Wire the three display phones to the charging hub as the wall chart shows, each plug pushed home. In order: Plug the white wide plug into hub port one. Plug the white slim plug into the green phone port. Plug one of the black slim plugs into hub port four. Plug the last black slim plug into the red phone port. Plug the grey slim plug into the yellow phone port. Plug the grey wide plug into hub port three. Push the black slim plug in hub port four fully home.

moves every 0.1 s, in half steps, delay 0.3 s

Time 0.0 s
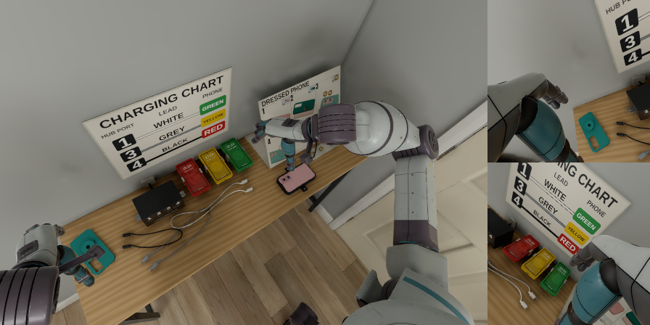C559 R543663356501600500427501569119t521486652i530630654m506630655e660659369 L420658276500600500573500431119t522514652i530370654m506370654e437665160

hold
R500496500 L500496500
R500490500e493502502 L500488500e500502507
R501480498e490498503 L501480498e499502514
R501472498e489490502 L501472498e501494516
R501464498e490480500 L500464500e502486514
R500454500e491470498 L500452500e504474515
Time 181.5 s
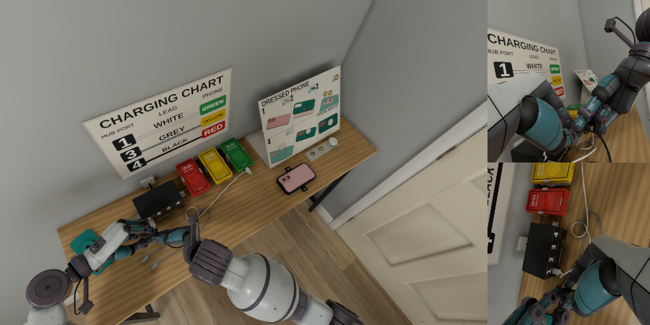C559 R460698297408539507537578550000t522545653i524573655m509554588e592708240 L451695299562571534476558422000t522456654i525431655m509445583e442681155

Rm500500496 Lt500499500i500501500
Lt500501500i500499500m500500499
Rm500500497 Lm500500499
Rm500501498 Lt500501500i500499500
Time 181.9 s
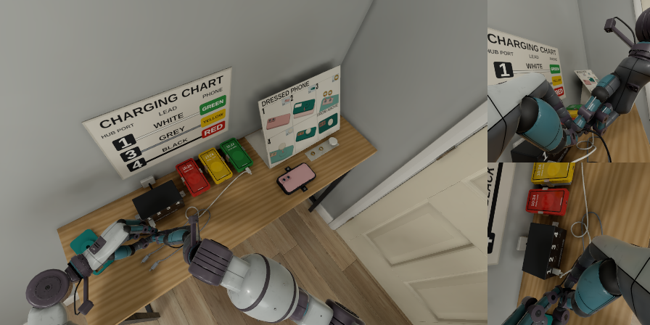C559 R460698297408539507537578550000t522545653i524573655m509555584e592708240 L451695299562571534476558422000t522456654i524431655m509445583e442681155

Lt500501500i500499500
Lt500503500i500497500
Lt500506499i499492499m500500503
Lm500501506
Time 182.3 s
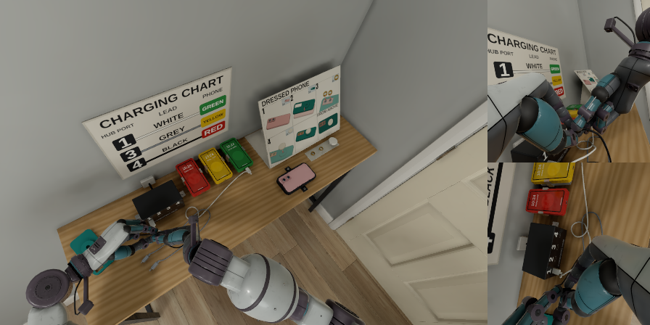C559 R460698297408539507537578550000t522545653i524573655m509555580e592708240 L451695299562571534476558422000t522458654i524429656m509445583e442681155

Lt500502500m500500506
Lm500500506
Lm500500503
L498496499m500500503
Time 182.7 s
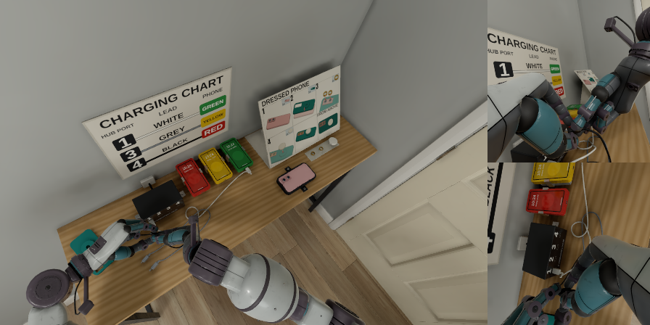C559 R460698297408539507537578550000t522545653i524573655m509556579e592708240 L452695299562571534476558422007t521462653i524423655m509446586e442681156

L485482491
R502502501501500498500 L469468484497500500500m500500502
R510506507510506493500 L462470484494498501500
R517512513519514485500 L464484485489494501500e472472484
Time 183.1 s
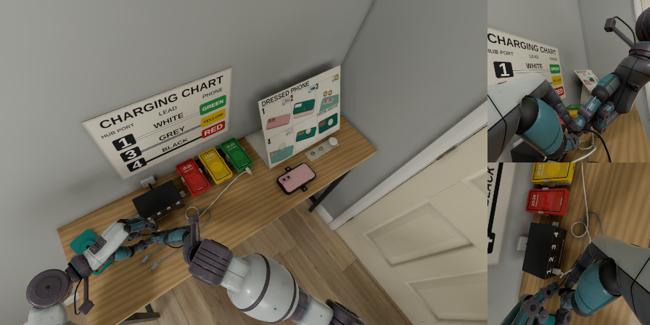C559 R460698297408539507537578550000t522545653i524573655m509556579e592708240 L451695299562571534476558422009t521462654i523421655m509446591e442681155

R524516518523518480500 L466502489483486502500
R524514521523520480500 L464508495479482504500
R523516520523520480500e498494509 L465522496476478504500
R523518520526520480500e499494512 L465526496474476505500
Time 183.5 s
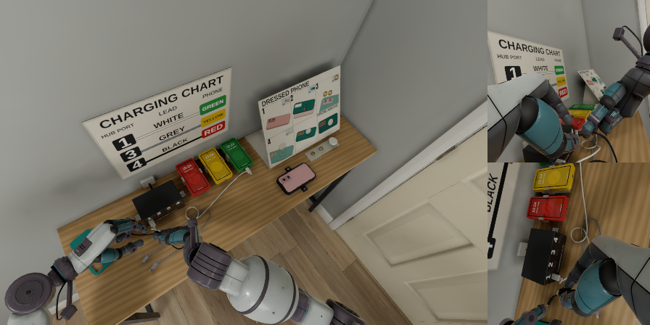C559 R462699299411543514543572554000t522545653i524573655m509556579e592708240 L445690295561573532477554419008t521462654i523421655m509446593e437677153

R524516521524520478500 L467530497474474505500
R524518521524520478500 L467528497475474506500
R521516521524520478500 L467528497476472505500
R523518520523520477500 L465528496478472506500
